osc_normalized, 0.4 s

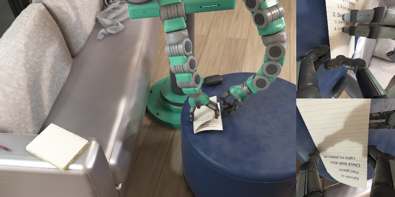R 643 62 511, 7 35 -94, 18 92 35, 103, tips 0 -76 145, 12 44 146, -12 44 146. L 588 128 532, -14 -73 -67, -12 -66 74, 5, tips 0 -27 102, 12 -49 146, -12 -49 146. Camera 1650 -126 1597, -73 -6 -68, 2 99 -10

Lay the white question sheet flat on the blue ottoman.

[0.000, 0.000, 0.000, 0.000, 0.000, 0.000, -0.63, 0.000, 0.000, 0.000, 0.000, 0.000, 0.000, 0.000, 0.000, 0.000, 0.000, -0.056, 0.025, 0.000, 0.000, 0.000, 0.91, 0.000, 0.009, -0.016, 0.000, 0.000, 0.000, 0.000, 0.000, 0.000]
